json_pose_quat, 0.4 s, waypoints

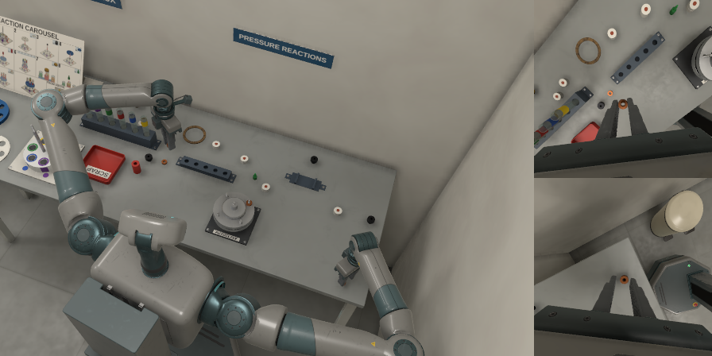R 437 -457 40, 0 1 -100, -90 44 0, 32. L 542 304 175, 0 1 -100, -44 -90 -1, 21. Base. Camera -333 -439 1623, 52 21 -83, 46 -89 6
{"right": {"position": [0.437, -0.457, 0.040], "rotation": [0.005, -0.528, 0.849, 0.003], "gripper": 0.032}, "left": {"position": [0.542, 0.304, 0.175], "rotation": [0.005, -0.974, 0.226, -0.001], "gripper": 0.021}, "base": [0.000, 0.000, 0.000]}

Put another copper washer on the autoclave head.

{"right": {"position": [0.437, -0.457, 0.039]}, "left": {"position": [0.481, 0.155, 0.148], "rotation": [-0.001, -0.974, 0.227, 0.001], "gripper": 0.012}}
